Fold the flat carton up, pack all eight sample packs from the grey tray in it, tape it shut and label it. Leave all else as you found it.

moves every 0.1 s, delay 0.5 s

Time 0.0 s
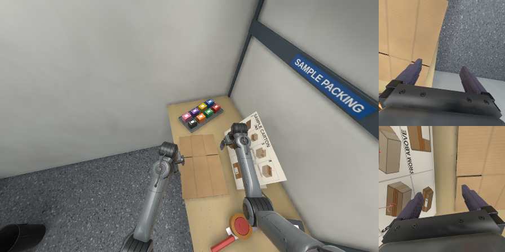C557 R569697342500600500403500477094e570648252 L481684306500600500403500477094e458648221 E487556

hold
B500504498
B499515493
B498529487
B497542481
B497552477
B497558474
B497559473
B497556475
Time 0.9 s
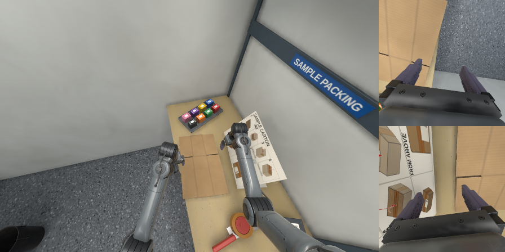C557 R570696342500600500403500477094e569648252 L481684307500600500403500477094e458648221 E487556

B497549478
B498539482
B499527487
B499513493
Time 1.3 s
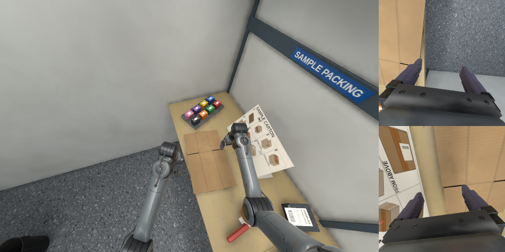C557 R569697342500600500403500477094e570648252 L480684306500600500403500477094e458648221 E487556

B500504496
B502502493
B504505485
B505510477
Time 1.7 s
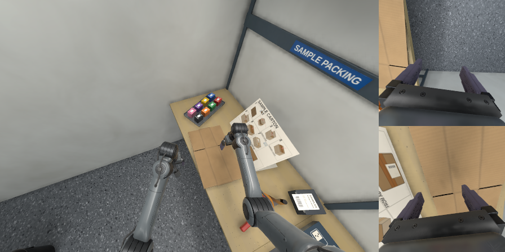C557 R569697342500600500403500477094e570648252 L480684306500600500403500477094e458648221 E487556

B507514469
B509516462
B510518456
B512521450
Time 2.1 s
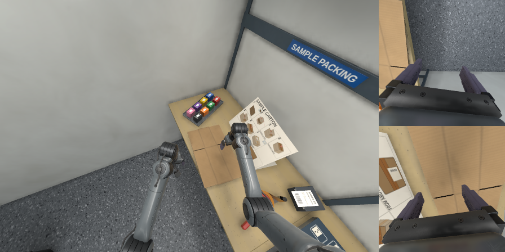C557 R569697342500600500403500477094e570648252 L481684306500600500403500477094e458648221 E487556

B514524444
B515526439
B516527435
B517528430
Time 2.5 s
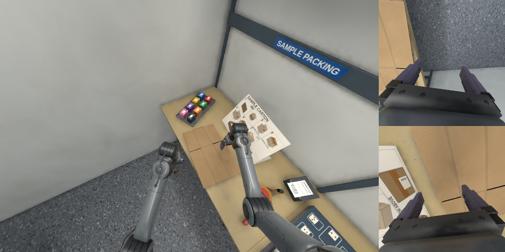C557 R569697342500600500403500477094e570648251 L481684307500600500403500477094e458648221 E487556

B518530426
B519531424
B520532421
B520533419
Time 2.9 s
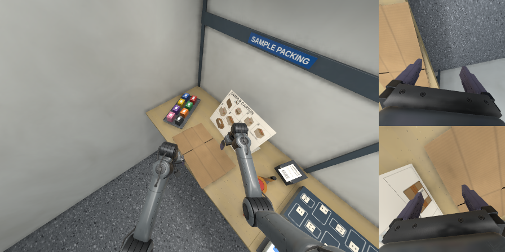C557 R569697342500600500403500477094e570648252 L481684306500600500403500477094e458648221 E487556

B521533419
B521533418
B520533419
B520533420
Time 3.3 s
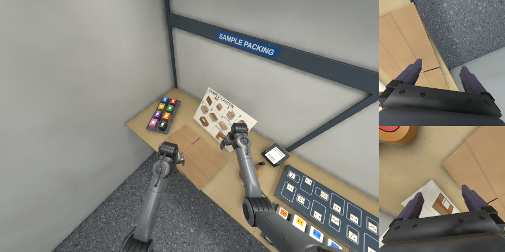C557 R569697342500600500403500477094e570648252 L481684306500600500403500477094e458648221 E487556

B520532421
B519531423
B518530427
B517528431
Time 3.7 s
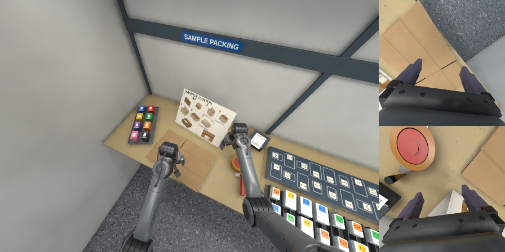C557 R569697342500600500403500477094e570648251 L481684307500600500403500477094e458648221 E487556

B516527435
B515525440
B513523445
B512520451
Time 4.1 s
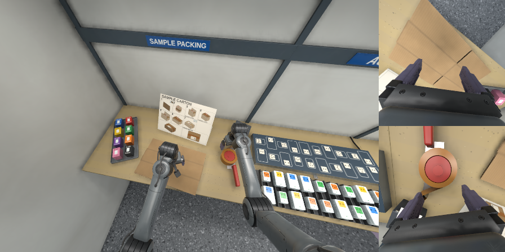C557 R569697342500600500403500477094e570648251 L481684307500600500403500477094e458648221 E487556

B510517457
B508515464
B507513471
B505509478
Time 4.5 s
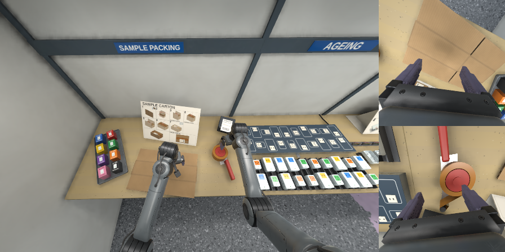C557 R569697342500600500403500477094e570648251 L480684307500600500403500477094e458648221 E487556

B503506485
B502503493
hold
hold
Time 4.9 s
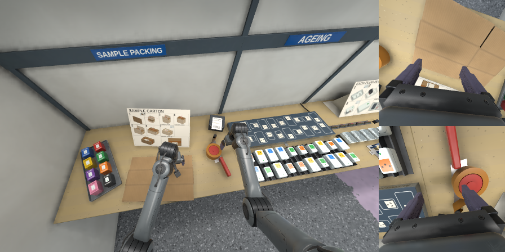C557 R569697342500600500403500477094e570648252 L481684306500600500403500477094e458648221 E487556

hold
hold
R500498500 L500498500
R500492500e500492500 L500492500e500492500
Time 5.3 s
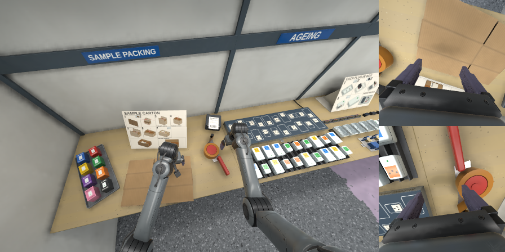C557 R569697342500600500403500477094e570648252 L481684306500600500403500477094e458648221 E487556

R500485500e500484500 L500485500e500484500
R500479501e500480500 L500479501e500479500
R500475500e500480500 L500475500e500479501
R500475500e500480500 L500475500e500479501
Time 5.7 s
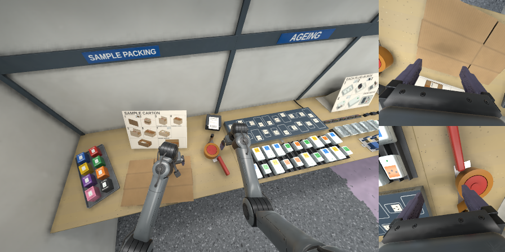C557 R569696342500600500403500477094e570648252 L481684306500600500403500477094e458648221 E487556

R500479500e500480500 L500479500e500480500
R500481500e500480500 L500481500e500480500
R500481500e500480500 L500481500e500480500
R500480500e500480500 L500480500e500480500
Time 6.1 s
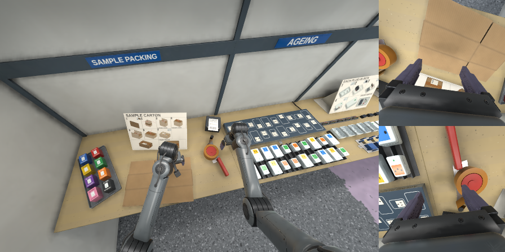C557 R569695342500600500403500477094e570648252 L481683306500600500403500477094e458648221 E487556

R500480500e500480500 L500480500e500480500
R500481500e500480500 L500481500e500480500
R500481500e500480500 L500481500e500480500
R500484500e500480500 L500484500e500480499
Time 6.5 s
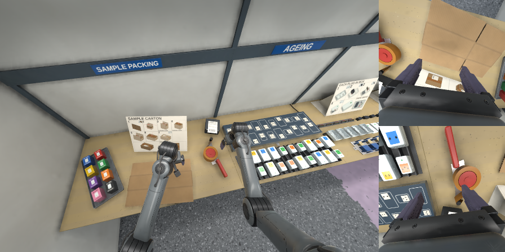C557 R569695342500600500403500477094e570648252 L481683306500600500403500477094e458648221 E487556

R500491500e500484500 L500491500e500485499
hold
hold
R500499500
